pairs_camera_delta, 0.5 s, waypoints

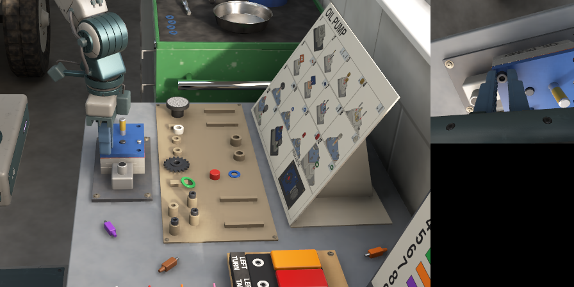R -207 3 1291, -6 84 54, 5 -53 84, 12. Base. Camera 766, 5 -84 -53

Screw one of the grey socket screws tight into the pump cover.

position x=+1 y=+1 z=-1 rotation rx=-0.1 ry=+0.2 rz=-0.1 grip=+15 | base forward=+0 left=+0 turn_left=+0.0
